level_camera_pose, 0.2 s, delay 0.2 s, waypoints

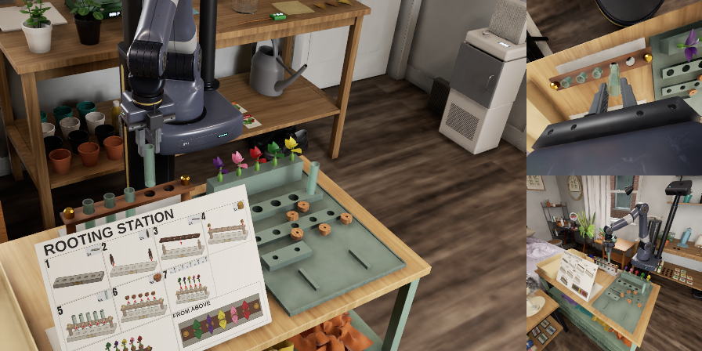R -195 798 1207, 0 100 2, 84 -1 54, 24. Base. Camera 1019, 5 58 82, 100 -8 0
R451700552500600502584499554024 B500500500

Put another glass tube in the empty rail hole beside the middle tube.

R451702552499600502584500554000
